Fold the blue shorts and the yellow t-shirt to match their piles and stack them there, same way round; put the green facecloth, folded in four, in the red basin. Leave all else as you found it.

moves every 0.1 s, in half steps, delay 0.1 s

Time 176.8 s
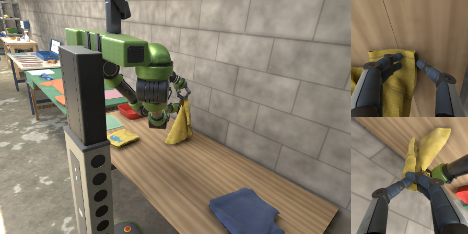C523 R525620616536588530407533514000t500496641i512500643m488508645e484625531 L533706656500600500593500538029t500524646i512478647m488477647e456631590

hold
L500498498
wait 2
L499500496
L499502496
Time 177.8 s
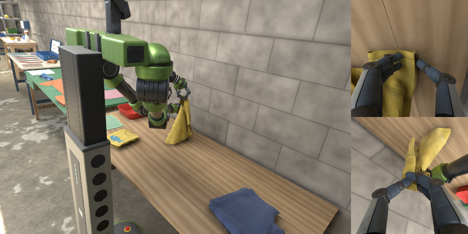C523 R525620616536588530407533514000t500496641i512500643m488508645e484625531 L533707656500600500593500538029t500524646i512477647m488477647e456631591

Lt500496499i500504499m500504499
L498504498t500496500i500504500m500504500
Lt500495498i500504499m500504499
L499502496t500485494i500512496m500512496
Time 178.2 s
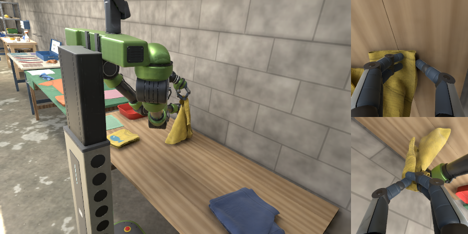C523 R525620616536588530407533514000t500496641i512500643m488508645e485625531 L533707656500600500593500538025t500521645i512480646m488479646e456631591

L499502496t500476489i500519493m500520493
Lt500477489i500518493m500519493
Lt500485493i500514495m500514495
L499500496t500491497i500509497m500509497
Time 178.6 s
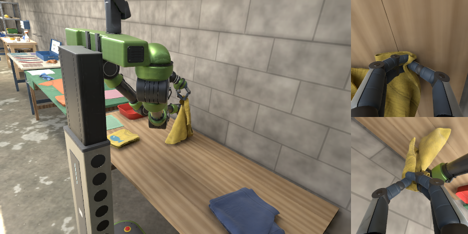C523 R525620617536588530407533514000t500496641i512500643m488508645e485625531 L533708656500600500593500538000t500504638i512492642m488493642e456631591

L499502496t500496499i500506499m500505499
L499504496t500499501i500503500m500502500
L498506498t500502502i500501501m500500501
Lt500503503i500499501m500499501
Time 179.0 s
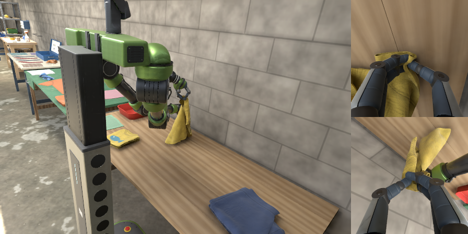C523 R525620616536588530407533514000t500496641i512500643m488508645e484625531 L533708656500600500593500538000t500505640i512493643m488493643e456631591

L499504496t500504503i500498502m500498502
hold
Lt500501500i500499501m500499501
L499504496t500498499i500501500m500501500
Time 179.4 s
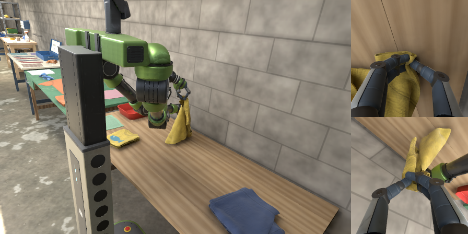C523 R525620616536588530407533514000t500496641i512500643m488508645e485625531 L533708656500600500593500538000t500509643i512492644m488492644e456631591

Lt500491496i500505498m500505498
L499502496t500485493i500511496m500511496
Lt500481489i500515493m500515493
Lt500481489i500515493m500515493
